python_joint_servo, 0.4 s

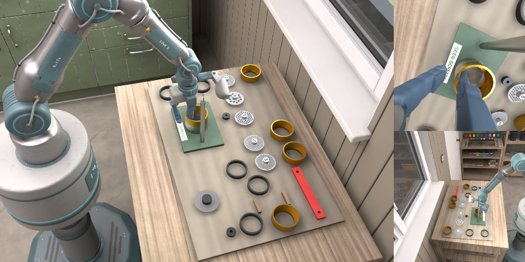R joints -18 33 113 0 33 90, 506 154 85, 1 0 -100, 95 30 1, 28. Torso joints 200. Base. Camera 492 -837 1182, 3 64 -77, 100 -4 0
arm.servo_j([-0.312, 0.576, 1.980, 0.003, 0.575, 1.571])
arm.gripper.move(0.028)
torso.move(0.200)
base.move(0.000, 0.000, 0.000)

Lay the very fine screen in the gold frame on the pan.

arm.servo_j([-0.318, 0.501, 1.953, 0.002, 0.676, 1.561])
